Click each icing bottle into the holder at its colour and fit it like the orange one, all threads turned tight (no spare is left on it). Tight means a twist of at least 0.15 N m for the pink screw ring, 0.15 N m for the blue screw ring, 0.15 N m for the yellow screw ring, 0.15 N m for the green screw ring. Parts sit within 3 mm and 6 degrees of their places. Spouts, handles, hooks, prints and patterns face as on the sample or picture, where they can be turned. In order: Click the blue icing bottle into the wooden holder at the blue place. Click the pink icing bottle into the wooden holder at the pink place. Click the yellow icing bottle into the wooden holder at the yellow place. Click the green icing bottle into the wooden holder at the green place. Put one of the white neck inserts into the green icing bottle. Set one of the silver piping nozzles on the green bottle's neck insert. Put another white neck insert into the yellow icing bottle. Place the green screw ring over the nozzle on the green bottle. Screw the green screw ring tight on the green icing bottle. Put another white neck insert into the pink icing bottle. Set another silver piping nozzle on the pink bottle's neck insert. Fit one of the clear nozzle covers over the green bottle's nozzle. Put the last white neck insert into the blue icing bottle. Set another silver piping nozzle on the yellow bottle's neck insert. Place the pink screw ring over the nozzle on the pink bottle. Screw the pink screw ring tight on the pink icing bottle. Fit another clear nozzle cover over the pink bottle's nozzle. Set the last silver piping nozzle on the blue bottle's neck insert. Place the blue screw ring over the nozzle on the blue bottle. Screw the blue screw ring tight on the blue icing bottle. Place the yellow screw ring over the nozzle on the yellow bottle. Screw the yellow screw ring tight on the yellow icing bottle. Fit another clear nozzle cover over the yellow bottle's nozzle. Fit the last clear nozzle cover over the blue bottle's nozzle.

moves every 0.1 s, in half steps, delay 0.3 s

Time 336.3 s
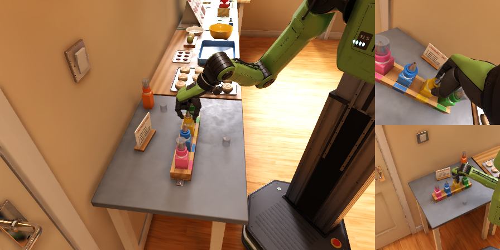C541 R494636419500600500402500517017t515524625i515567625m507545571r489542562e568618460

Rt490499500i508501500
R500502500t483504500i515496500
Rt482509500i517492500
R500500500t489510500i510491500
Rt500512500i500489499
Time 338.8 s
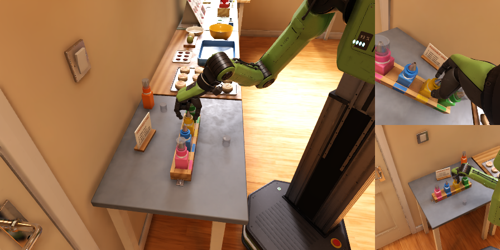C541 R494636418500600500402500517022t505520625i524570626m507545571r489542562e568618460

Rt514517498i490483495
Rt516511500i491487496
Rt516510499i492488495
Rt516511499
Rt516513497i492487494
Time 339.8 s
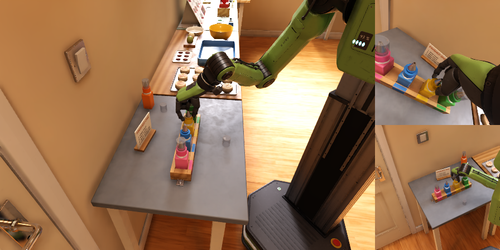C541 R494635418500600500402500517012t502527624i526563625m507545571r489542562e568618460

Rt511499500i496502500
Rt511496500i498504500
Rt509495500i498505500
Rt501497500i502503500
Rt490500500i510500500
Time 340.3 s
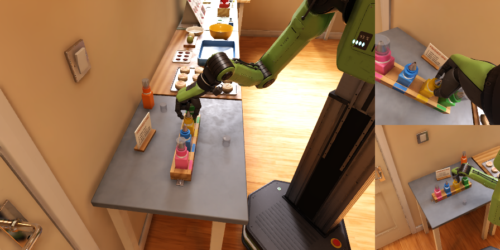C541 R494636418500600500401500517017t507524624i516567625m507545571r489542562e569618460

Rt483505500i516495500
Rt482509500i515492500
Rt491510500i508491499
Rt503513500i499488498
Rt512516499i492484496
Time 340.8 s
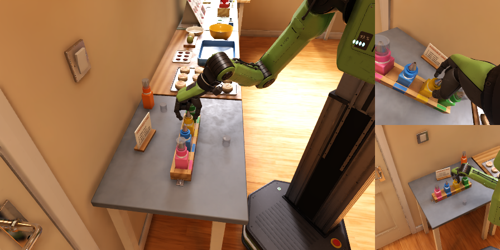C541 R494636418500600500402500517019t502522624i528568626m507545571r489542562e568618460

Rt513517498i490484495
Rt515511499i492488495
Rt515511499i492488495
Rt516512497i492488494
Rt517513497i492488494
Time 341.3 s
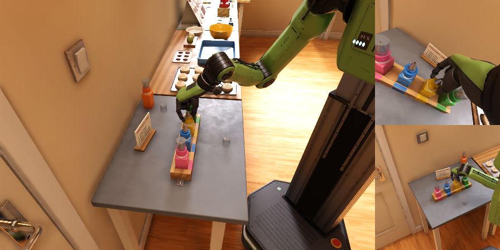C541 R494635418500600500402500518006t499531625i530560625m507545571r489542562e568618460

Rt518514496i492487494
Rt518515496i492487495
Rt519516496i493486495
Rt518517496
Ri498485495
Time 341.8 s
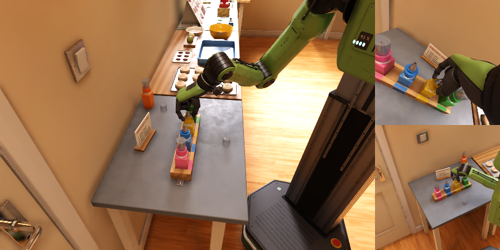C541 R494635418500600500401500517010t501528623i524562625m507545571r489542562e568618460

Rt510509498i499491497
Rt509497500i497502499
Rt510490501i497509500
hold
Rt505493501
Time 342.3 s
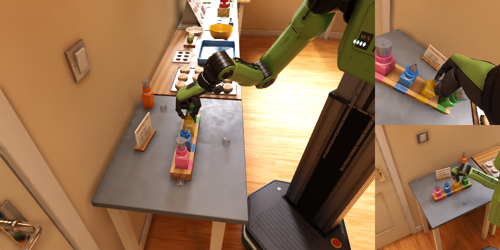C541 R494634418499600500401499517010t507529623i517563625m507545571r489542562e568618460

Ri499508502
Rt498499500
Rt500501500i500501500
Rt500501500i499506501m500500502r500499501
Ri499509502m500499504r501498504
Ri499511503
Rt500498501i498515503
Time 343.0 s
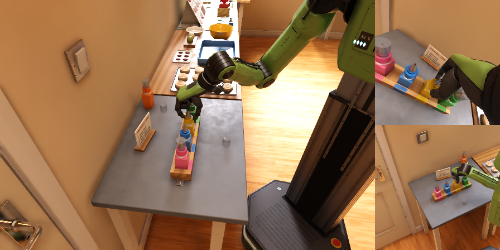C541 R494634418499600500401499517020t515519624i516564623m507545571r489542562e568618460

R499502502501502498500
R501494498501502498500i500501500
R502492496
hold
Ri500499500
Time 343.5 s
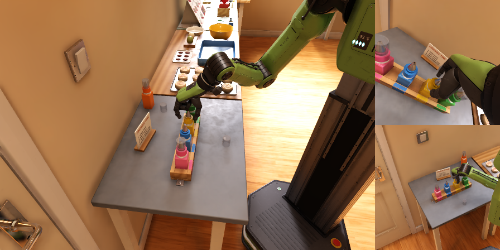C541 R494635419500600500402500518028t515518625i515578626m507544574r490540566e568618460

hold
hold
hold
R500500500
R499504502499500502500
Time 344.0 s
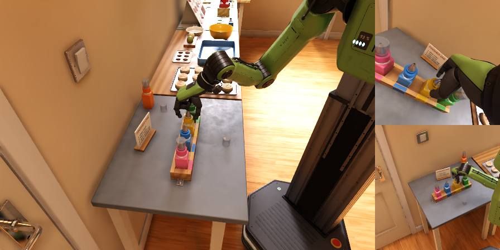C541 R495635418501600500402501518027t515518625i515576626m507544574r490540566e568618459

R499506502
R499508502
R500504500
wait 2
Rt500506500i500494500
hold
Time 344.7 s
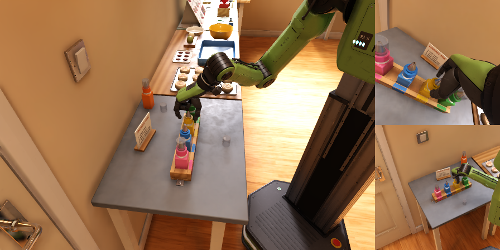C541 R494636419500600500402500518027t515518625i515576626m507544574r490540566e568618460

Rt500506500i500494500
Rt500501500i500493500
Rt500500499
Rt500506499i500495499
Rt501514497i501490497m500500497r500500498
Rt501520495i502485495r500500497
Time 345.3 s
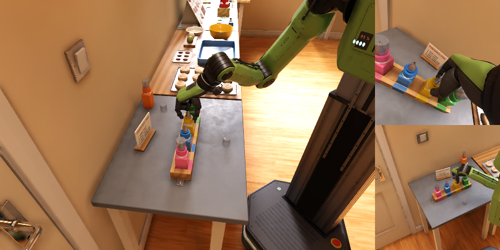C541 R494636419500600500402500518019t515522625i515569626m507544574r490540566e568618460

Rt502521495i503483495m500500497r500500497
Rm500500497r500500497
Rm500500497r500500497
Rm500500497r500500497
Rm500500497r500500497
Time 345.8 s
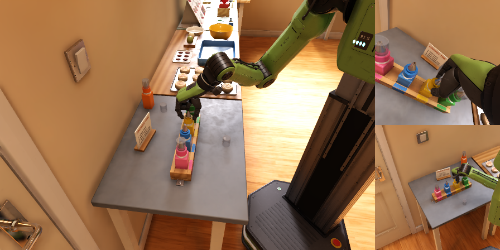C541 R494636418500600500402500518017t515524624i515567625m507544572r490540563e568618460

hold
Rm500500497r500501498
hold
Rm500500497r500501498
hold
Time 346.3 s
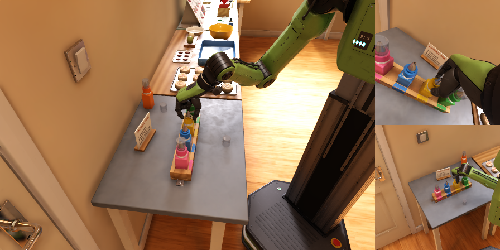C541 R494636419500600500402500518017t515524624i516567626m507544566r490541558e568618460

hold
Rm500501499r499502499
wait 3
Rt501510498i501491498m500500501r500499501
Rt500496500i500504500m500500502r500499502
Rt498495500i502504500m500499503r500499502
Rt492498500i507502500m500499503r500500502
Rt486503500i513498500r500500502
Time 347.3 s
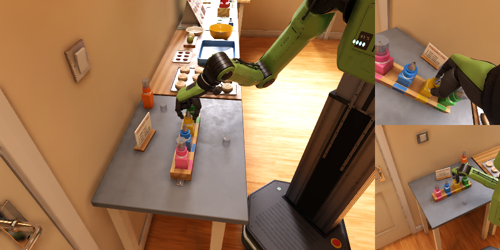C541 R494636419500600500402500518018t515523625i516568626m507545563r489543556e568618460

Rt485507500i515494500m500500502r500500502
Rt490508500i510493500
Rt500511500i501490499r500500501
Rt509515499i493485496m500500501
Rt513517498i490483495r500500501
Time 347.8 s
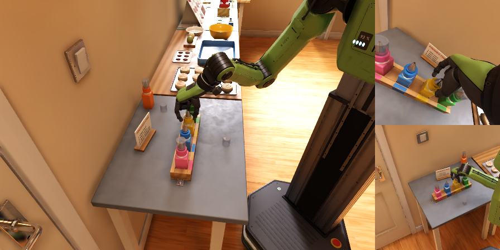C541 R494636419500600500402500518014t498525625i533565626m507544567r489542559e568618460

Rt515512499i492487495m500500501
Rt515512499
Rt516512498i493487495
Rt516513497i492487494
Rt517514496i492487494m500500501r500499501
Rt518515496i493486494
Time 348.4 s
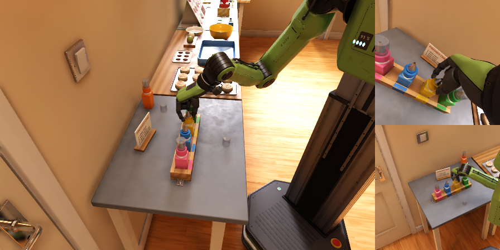C541 R494636419500600500402500518008t500529625i529561625m507544569r489542561e568618460

Rt519516496i494486495
Rt519517496i495485495
Rt519518496
Rt514515497i498487496
Rt513505499i498497498
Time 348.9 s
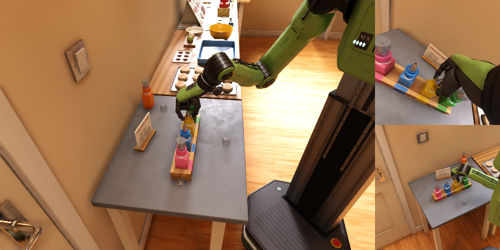C541 R494635418499600500401500517012t502526623i520563625m507544569r489541561e568618460

Rt513495501i497506500
Rt512494501i497507500
Ri498504500
Rt501498500i500502500
Rt499499500
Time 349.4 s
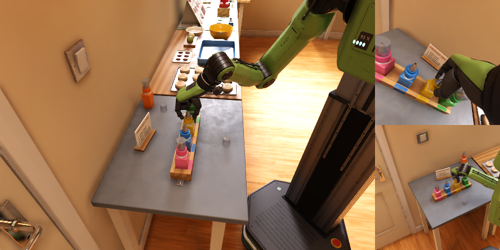C541 R494636418500600500402500517020t512522624i516569626m507544569r489541561e569618460

Rt499500500
Rm500500501r500500501
R500500500t500501500i500501500m499500505r501499504
Rr501499504
Rt500496500i500505500m500500502
Rt500493500i500508500m500500501
hold
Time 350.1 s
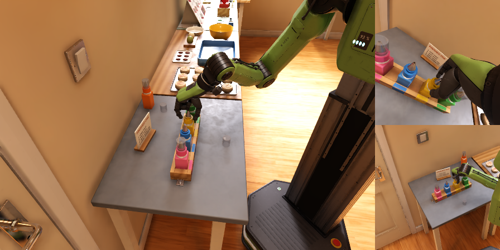C541 R494636419500600500402500518024t516520624i515573626m506544573r490541564e568618460

hold
hold
hold
R500496500
R500488500500502500500
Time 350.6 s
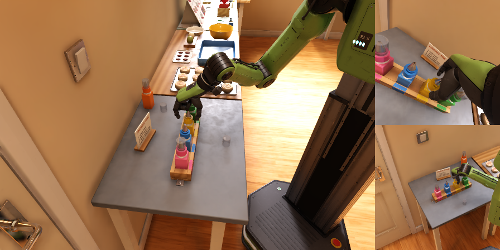C541 R494636419500600500402500518034t515513624i515581626m506544574r490540566e568618460

R500474500500504500500
R501454498500508500500
R496442503500512500500
R489456519501518498500
R479480534504526497500
R471500551502532496500
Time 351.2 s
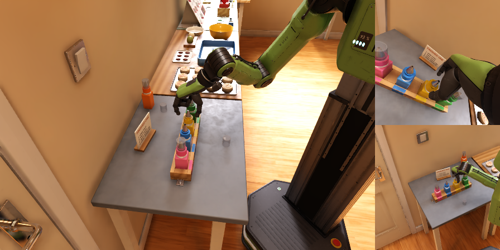C541 R494628419500600500403500522034t515513624i515581626m506544574r490540566e563617458

R467512560504536497500
R464520560503536499500
R464522560503538499500
R466522561503538499500
R466524561502538501500
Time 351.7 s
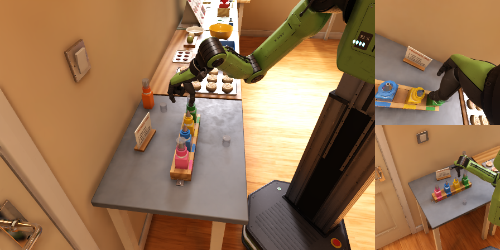C541 R489626428502600501411501545034t515513624i515581626m506544574r490540566e557612462

R465526563502538501500
R464526565502536501500
R464530565501536503500
R463534567500536504500
R464542569500534504500
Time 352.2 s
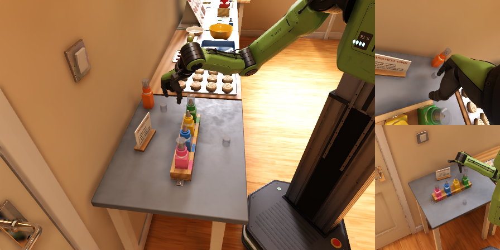C541 R478633446504600501435501576034t515513624i515581626m506544574r490540566e551607467

R467548564500526504500
R478550545500512504500
R489542523
R497528510499496502500
R501514503
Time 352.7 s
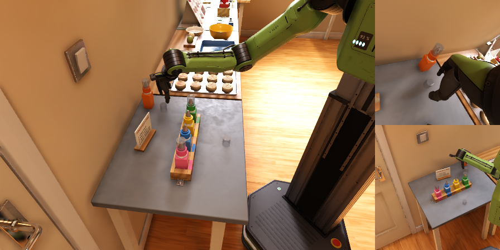C541 R468644463501600500459500591034t515513624i515581626m506544574r490540566e548604467

hold
R500500500500498500500
hold
hold
hold
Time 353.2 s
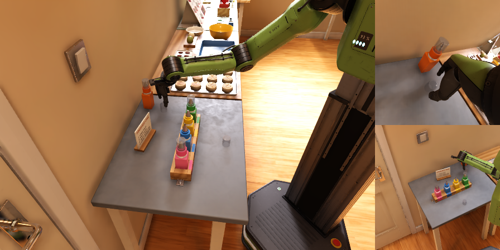C541 R467650465500600500457500590034t515513624i515581626m506544574r490540566e549604468

R500510500500496500500t500506500i500495500
R500522500500492500500
R500532500500486500500i500495500
R500538500500484500500t500504500i500494500
R500536500500484500500i500494500
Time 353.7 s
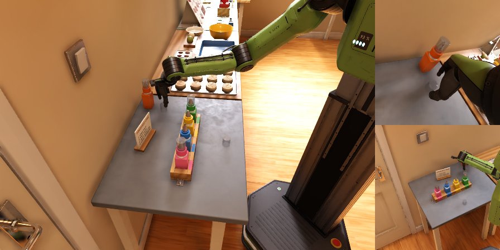C541 R467651466500600500455500589030t516516624i515578626m506544574r490540566e549604468

R500528500499488502500t500504500i500494500
R500518500499492502500t500504500i500494500
R501510498t500504500i500494500
R500502500500498500500t499504500i500494500
R500500500t499504500
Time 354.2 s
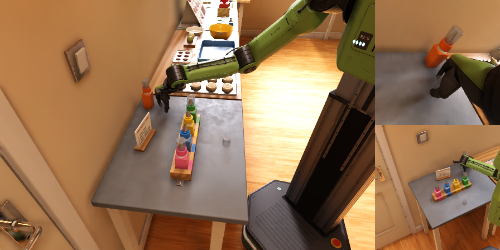C541 R467660466500600500444500583020t516522624i515570626m506543574r490540566e552606468

R500500500t500507499i501492498m500500499
Rt501514496i502485495m500500497r500500497
Rt502520494i503480493
Rm500500497r500500497
Rt502521494i503480493m500500497r500500497
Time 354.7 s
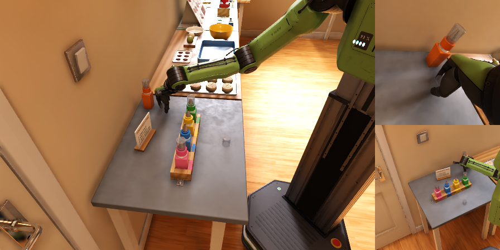C541 R467661466500600500443500582014t515525625i516564626m506544573r490540565e553607468

Rm500500497
Rm500500497r500500497
hold
R500498500m500500497r500501497
R500490500500504500500
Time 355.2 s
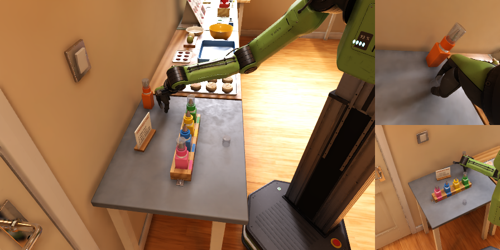C541 R467661466500600500443500582013t515526624i515563625m506544568r490540560e553607468

R502478496500508500500m500500497
R508462484501504498500r499501499
R517450468502498496500
R529440449502488496500t503520494m500501498r500501499
R538436436503478495500
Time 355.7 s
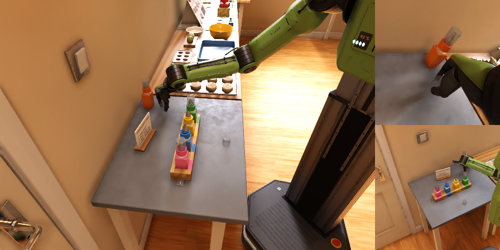C541 R468656464500600500446500584013t515526624i515563625m506544564r490542557e552606468

R542438427503470495500
R544440423502466496500
R542442422501464498500
R541444424498462499500
R541448424498462499500
